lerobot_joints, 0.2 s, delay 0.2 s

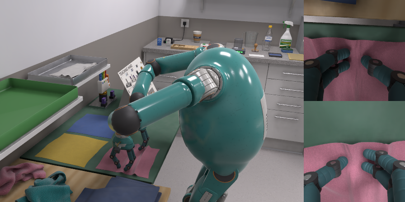R joints 86 18 -88 97 -107 77 97, 331 68 18, 0 0 -100, -100 -3 0, 22, tips 0 -19 146, 12 22 147, -12 19 147. L joints 60 73 -75 127 -113 71 72, 325 255 18, -1 -1 -100, 100 4 -1, 17, tips 0 19 146, 12 -15 146, -12 -15 147. Torso joints 469. Base. Camera -132 1350 776, 27 -89 -36, -95 -31 3
{"right_j1.pos": 86.4, "right_j2.pos": 18.0, "right_j3.pos": -88.1, "right_j4.pos": 97.1, "right_j5.pos": -106.8, "right_j6.pos": 76.9, "right_j7.pos": 97.2, "right_grip.pos": 18, "right_thumb_x.pos": 0.0, "right_thumb_y.pos": -19.1, "right_thumb_z.pos": 145.8, "right_index_x.pos": 11.5, "right_index_y.pos": 21.8, "right_index_z.pos": 147.0, "right_middle_x.pos": -11.5, "right_middle_y.pos": 18.6, "right_middle_z.pos": 146.7, "left_j1.pos": 59.7, "left_j2.pos": 73.4, "left_j3.pos": -74.6, "left_j4.pos": 126.6, "left_j5.pos": -113.4, "left_j6.pos": 71.3, "left_j7.pos": 72.2, "left_grip.pos": 13, "left_thumb_x.pos": 0.0, "left_thumb_y.pos": 19.2, "left_thumb_z.pos": 145.9, "left_index_x.pos": 11.5, "left_index_y.pos": -14.9, "left_index_z.pos": 146.4, "left_middle_x.pos": -11.5, "left_middle_y.pos": -14.5, "left_middle_z.pos": 146.6, "t1.pos": 469.4, "forward.pos": 0.0, "left.pos": 0.0, "turn_left.pos": 0.0}

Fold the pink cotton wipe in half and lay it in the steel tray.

{"right_j1.pos": 86.4, "right_j2.pos": 18.0, "right_j3.pos": -88.3, "right_j4.pos": 97.0, "right_j5.pos": -107.2, "right_j6.pos": 76.8, "right_j7.pos": 97.3, "right_grip.pos": 10, "right_thumb_x.pos": 0.0, "right_thumb_y.pos": -15.2, "right_thumb_z.pos": 146.2, "right_index_x.pos": 11.5, "right_index_y.pos": 20.5, "right_index_z.pos": 146.8, "right_middle_x.pos": -11.5, "right_middle_y.pos": 10.6, "right_middle_z.pos": 146.8, "left_j1.pos": 59.5, "left_j2.pos": 73.2, "left_j3.pos": -74.8, "left_j4.pos": 126.3, "left_j5.pos": -113.2, "left_j6.pos": 71.2, "left_j7.pos": 72.0, "left_grip.pos": 0, "left_thumb_x.pos": 0.0, "left_thumb_y.pos": 18.6, "left_thumb_z.pos": 145.0, "left_index_x.pos": 11.5, "left_index_y.pos": -9.1, "left_index_z.pos": 146.6, "left_middle_x.pos": -11.5, "left_middle_y.pos": -6.2, "left_middle_z.pos": 146.9, "t1.pos": 468.8, "forward.pos": 0.0, "left.pos": -0.1, "turn_left.pos": 0.0}
